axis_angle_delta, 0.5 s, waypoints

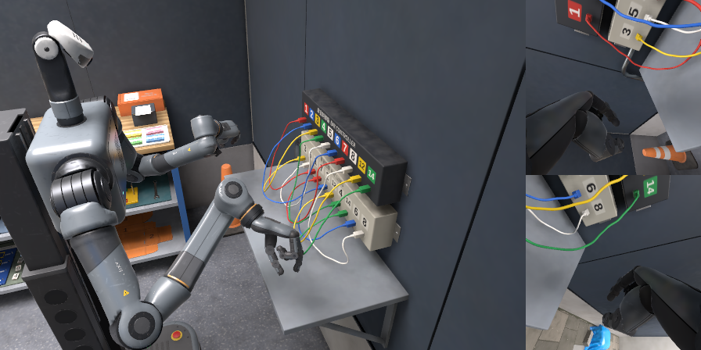R 488 -348 177, -3 -62 -79, 94 -28 19, 10, tips 17 28 124, 25 65 125, 6 44 75, -13 40 67. L 480 326 173, -4 61 -79, -94 -29 -18, 11, tips 17 -27 123, 25 -65 125, 6 -44 75, -13 -40 67. Base. Camera 276 -961 870, 21 81 -55, 96 -28 -4

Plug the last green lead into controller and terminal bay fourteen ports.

right position: 0.1 -0.1 -0.6; rotation: 0.48 0.23 -0.85 0.3; gripper: 1.1; thumb: 0.0 0.0 0.0; index: 0.0 0.0 0.0; middle: 0.0 0.0 0.0; ring: 0.0 0.0 0.0
left position: 0.4 0.0 -0.6; rotation: 0.62 0.07 0.78 1.0; gripper: 1.1; thumb: 0.0 0.0 0.0; index: 0.0 -0.1 0.0; middle: 0.0 0.0 0.0; ring: 0.0 0.0 0.0
base: 0.0 0.0 0.0
